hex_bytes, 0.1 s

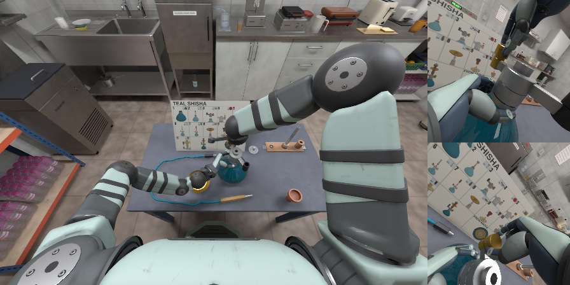R 75 527 374, 0 100 0, 15 0 99, 15, tips 14 21 104, 14 59 105, 5 37 53, -8 36 47. L 98 613 325, 97 22 8, 9 0 -100, 50, tips 13 -11 105, 18 -71 106, 4 -76 105, -10 -85 102. Base. Head 0 55. Camera 1459, 0 82 57, 100 0 0

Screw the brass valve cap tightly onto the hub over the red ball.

8067FD800808808A55FEF8008008008008008008008008008008008007FF7FF7FB800800800908800800800800800800800800800800800800800800800800800
